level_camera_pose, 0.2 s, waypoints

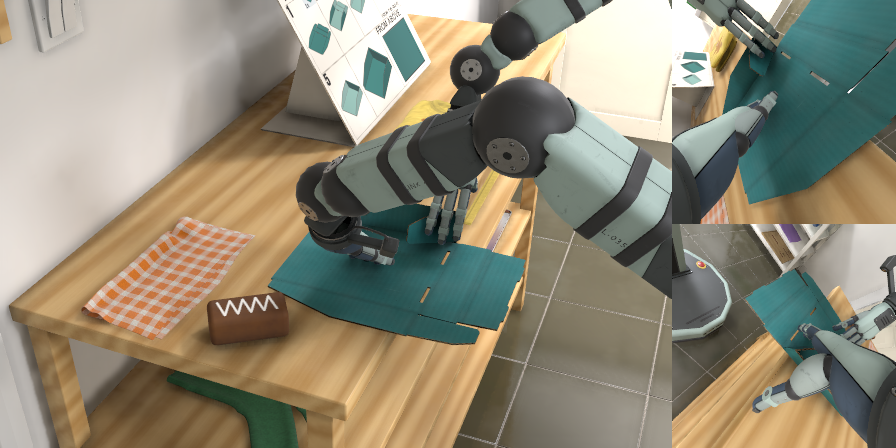R 182 665 1099, 10 97 24, -38 26 -89, 81, tips 12 -4 105, 23 120 81, 4 129 85, -16 128 73. L 9 694 924, -9 98 -16, -34 -19 -92, 24, tips 47 -88 62, 22 -120 82, 4 -129 85, -15 -122 82. Base. Camera 1502, -1 53 85, 100 2 0
R546666525510597524462526411081t500500500i500500500m500500500r500500500 L502674481491598484466481408024t500500500i500500500m500500500r500500500 B500500500

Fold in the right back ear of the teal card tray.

R544660527510597524462526411081m500499501r499498503 L503676481491597477464475410009i500499500m509513512r500501501
